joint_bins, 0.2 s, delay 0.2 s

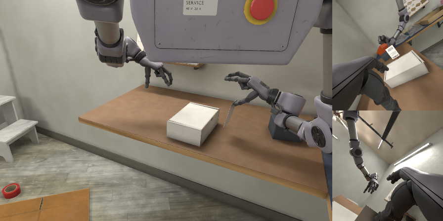R joints -7 17 81 -53 69 68, 427 -169 1033, 43 79 -44, 21 38 90, 96, tips 16 -8 124, 26 106 124, 5 107 126, -11 40 66, -27 38 59. L joints 49 10 30 -127 100 67, 574 146 1005, -6 -24 -97, 24 94 -24, 96, tips 15 12 123, 26 -103 125, 5 -107 125, -11 -40 66, -27 -38 60. Torso joints 587. Base. Camera -459 72 1350, 91 3 -42, 4 -100 2

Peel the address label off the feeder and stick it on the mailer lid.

128 128 128 128 128 128 254 128 128 128 128 128 128 128 128 128 128 128 128 128 128 128 128 128 128 128 128 128 255 128 128 128 128 128 128 128 128 128 128 128 128 128 128 128 128 128 128 128
